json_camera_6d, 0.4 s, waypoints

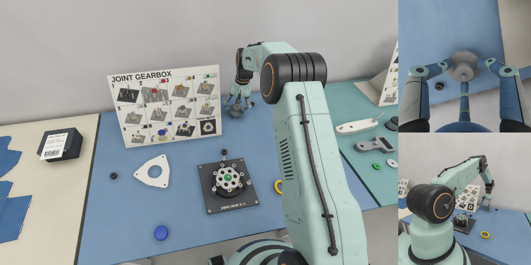R 176 -121 904, -1 60 80, -73 -55 41, 54, tips 0 -35 147, 30 18 146, -30 18 147. Base. Camera 700, 0 -60 -80
{"arm": {"position": [0.176, -0.121, 0.904], "rotation": [-0.685, 0.578, -0.444, -0.729, -0.547, 0.411], "gripper": 0.054, "thumb": [0.000, -0.035, 0.147], "index": [0.030, 0.018, 0.146], "middle": [-0.030, 0.018, 0.147]}, "base": [0.000, 0.000, 0.000]}

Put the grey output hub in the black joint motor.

{"arm": {"position": [0.176, -0.121, 0.903], "rotation": [-0.685, 0.579, -0.443, -0.729, -0.548, 0.411], "gripper": 0.040, "thumb": [0.000, -0.026, 0.147], "index": [0.024, 0.014, 0.146], "middle": [-0.022, 0.013, 0.147]}, "base": [0.000, 0.000, 0.000]}
